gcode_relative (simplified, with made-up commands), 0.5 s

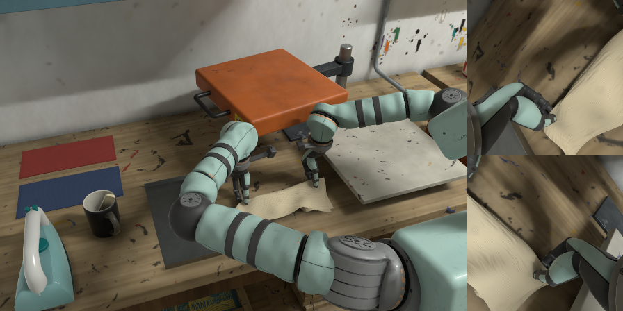R 531 61 22, -53 0 -85, 85 0 -53, 1, tips 14 29 105, 18 42 106, 3 43 106. L 531 267 21, -53 0 -85, -85 -1 53, 1, tips 14 -30 104, 18 -44 105, 3 -44 105. Camera -271 556 832, 75 -24 -61, -32 -95 -1

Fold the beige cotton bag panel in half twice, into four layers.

T1 G91 G1 X0.3 Y-0.3 Z-0.3 A0.0 B0.0 C0.0 S0.0
T2 G91 G1 X0.3 Y0.0 Z3.2 A0.0 B0.0 C0.0 S31.1
T2 M100 (thumb) -0.2 16.6 2.2
T2 M100 (index) 0.4 -19.3 2.1
T2 M100 (middle) -0.1 -18.0 1.3
